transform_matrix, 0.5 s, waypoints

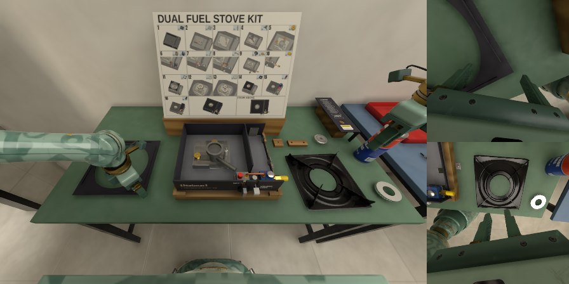R 395 -418 254, 0 -1 -100, 33 -94 1, 27. L 383 273 42, 0 1 -100, -70 -72 0, 100. Base. Head 0 50. Camera 152 0 545, 64 0 -76, 0 -100 0
right matrix: 0.943 0.331 -0.001 0.395 0.331 -0.943 -0.007 -0.418 -0.004 0.006 -1.000 0.254; gripper: 0.027
left matrix: 0.719 -0.695 -0.001 0.383 -0.695 -0.719 0.007 0.273 -0.006 -0.004 -1.000 0.042; gripper: 0.100
base: 0.000 0.000 0.000
head: 0.000 0.870

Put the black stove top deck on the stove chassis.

right matrix: 0.944 0.331 -0.002 0.395 0.331 -0.944 -0.007 -0.418 -0.004 0.006 -1.000 0.254
left matrix: 0.714 -0.700 -0.004 0.383 -0.700 -0.714 0.003 0.274 -0.005 0.001 -1.000 0.018
